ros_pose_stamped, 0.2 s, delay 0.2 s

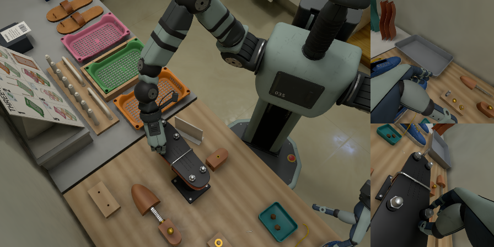R 440 -323 185, 0 -1 -100, 78 63 -1, 15, tips 13 20 104, 13 60 105, 6 36 60, -8 34 54. L 529 155 356, 24 -75 -61, -78 -52 33, 81, tips 13 10 103, 18 -89 104, 3 -89 105, -11 -90 102. Base. Camera 775 -75 1093, -43 -21 -88, -43 90 0
right_pose: {position: {x: 0.4399, y: -0.3229, z: 0.1852}, orientation: {x: 0.433, y: 0.902, z: -0.006, w: 0.003}}
right_gripper: {position: 0.0152}
right_thumb: {thumb_x: 0.0129, thumb_y: 0.0202, thumb_z: 0.1040}
right_index: {index_x: 0.0128, index_y: 0.0596, index_z: 0.1054}
right_middle: {middle_x: 0.0056, middle_y: 0.0364, middle_z: 0.0603}
right_ring: {ring_x: -0.0082, ring_y: 0.0337, ring_z: 0.0537}
left_pose: {position: {x: 0.5291, y: 0.1547, z: 0.3557}, orientation: {x: 0.823, y: -0.360, z: 0.292, w: 0.329}}
left_gripper: {position: 0.0806}
left_thumb: {thumb_x: 0.0126, thumb_y: 0.0103, thumb_z: 0.1033}
left_index: {index_x: 0.0178, index_y: -0.0890, index_z: 0.1043}
left_middle: {middle_x: 0.0034, middle_y: -0.0895, middle_z: 0.1053}
left_ring: {ring_x: -0.0106, ring_y: -0.0901, ring_z: 0.1021}
base: {forward: 0.0000, left: 0.0000, turn_left: 0.000}

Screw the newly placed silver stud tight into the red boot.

right_pose: {position: {x: 0.4405, y: -0.3209, z: 0.1856}, orientation: {x: 0.034, y: 0.999, z: -0.004, w: 0.000}}
right_gripper: {position: 0.0158}
right_thumb: {thumb_x: 0.0130, thumb_y: 0.0201, thumb_z: 0.1040}
right_index: {index_x: 0.0128, index_y: 0.0592, index_z: 0.1054}
right_middle: {middle_x: 0.0056, middle_y: 0.0369, middle_z: 0.0617}
right_ring: {ring_x: -0.0082, ring_y: 0.0339, ring_z: 0.0551}
left_pose: {position: {x: 0.5295, y: 0.1551, z: 0.3553}, orientation: {x: 0.823, y: -0.359, z: 0.291, w: 0.329}}
base: {forward: 0.0001, left: 0.0000, turn_left: 0.000}
